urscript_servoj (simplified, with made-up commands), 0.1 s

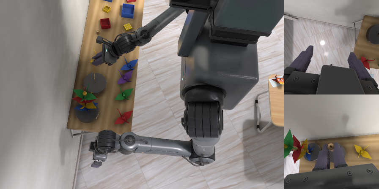R joints -6 37 -41 117 12 -58 -142, 426 -176 1059, 64 6 -77, 9 -100 0, 15. L joints -19 -1 1 116 1 -86 -2, 365 250 1030, 21 0 -98, 0 -100 0, 94. Torso joints 706. Base. Camera 284 612 2484, -5 -41 -91, -99 -8 10
right: servoj([-0.1058, 0.6510, -0.7175, 2.0407, 0.2169, -1.0094, -2.4803])
right: rq_move(214)
left: servoj([-0.3321, -0.0121, 0.0136, 2.0326, 0.0223, -1.4932, -0.0398])
left: rq_move(0)
set_torso([0.706])
set_base([0.000, 0.000, 0.0000])

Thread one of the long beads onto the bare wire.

right: servoj([-0.1100, 0.6322, -0.7092, 2.0086, 0.2169, -0.9827, -2.4945])
right: rq_move(224)
left: servoj([-0.3311, -0.0125, 0.0137, 2.0336, 0.0222, -1.4953, -0.0400])
set_base([0.000, 0.000, -0.0002])
